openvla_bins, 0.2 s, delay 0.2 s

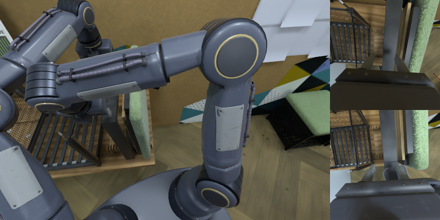R -219 14 493, -4 25 97, 99 -9 7, 58. L -243 -170 613, -2 41 91, 99 -9 6, 58. Base. Camera 881, 0 -58 -82

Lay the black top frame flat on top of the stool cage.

128 128 128 128 128 128 134 128 128 128 128 128 128 135 125 121 129
